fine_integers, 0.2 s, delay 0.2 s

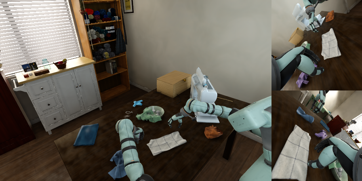R 649 -14 110, 4 5 -100, 62 78 7, 40, tips 13 13 105, 17 65 106, 3 65 105. L 669 270 143, 0 0 -100, -35 94 0, 20, tips 13 -23 104, 17 -56 105, 3 -55 105. Base. Camera 84 600 845, 77 -44 -47, -54 -84 -8
64908,-1362,11005,10287,29450,971,3969,1285,1319,10464,1732,6548,10557,308,6548,10549,66859,27011,14259,-5536,30890,43,2036,1309,-2252,10422,1747,-5555,10503,313,-5542,10542,0,0,0

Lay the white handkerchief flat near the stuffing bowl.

64810,2970,9293,7211,30471,578,3989,1296,1322,10465,1729,6554,10554,311,6555,10545,66860,27019,14251,-5534,30888,29,2049,1308,-2263,10422,1749,-5550,10505,315,-5592,10464,10,-5,-4
